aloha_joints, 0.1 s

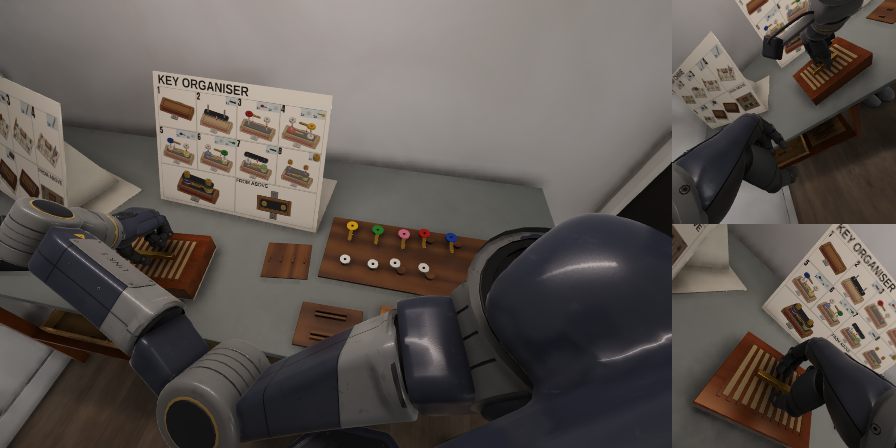R joints -55 67 44 46 -75 -84 63, 596 65 69, 2 -1 -100, 76 -65 3, 27, tips 15 23 124, 23 65 126, 6 66 126, -10 40 65, -21 39 58. L joints 57 81 -68 76 85 -81 -25, 558 323 151, -8 12 -99, -77 63 14, 18, tips 15 -24 124, 15 -70 125, 7 -44 74, -10 -40 66, -21 -39 59. Torso joints 508. Base. Head -34 50. Camera 98 -41 566, 54 -36 -76, -56 -83 0
[0.997, 1.406, -1.182, 1.322, 1.481, -1.419, -0.435, 0.18, 0.015, -0.024, 0.124, 0.015, -0.070, 0.125, 0.007, -0.044, 0.074, -0.010, -0.040, 0.066, -0.021, -0.039, 0.059, -0.963, 1.166, 0.764, 0.808, -1.309, -1.471, 1.102, 0.29, 0.015, 0.023, 0.124, 0.023, 0.065, 0.126, 0.006, 0.066, 0.126, -0.010, 0.040, 0.065, -0.021, 0.039, 0.058, 0.508, 0.000, 0.000, 0.000, -0.592, 0.865]

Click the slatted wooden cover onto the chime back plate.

[0.997, 1.406, -1.182, 1.324, 1.481, -1.419, -0.434, 0.19, 0.015, -0.023, 0.124, 0.015, -0.069, 0.125, 0.006, -0.044, 0.074, -0.010, -0.041, 0.065, -0.021, -0.039, 0.059, -0.972, 1.213, 0.741, 0.849, -1.317, -1.532, 1.046, 0.27, 0.015, 0.027, 0.124, 0.023, 0.066, 0.126, 0.007, 0.066, 0.126, -0.010, 0.040, 0.066, -0.021, 0.039, 0.059, 0.509, 0.000, 0.000, 0.000, -0.590, 0.865]
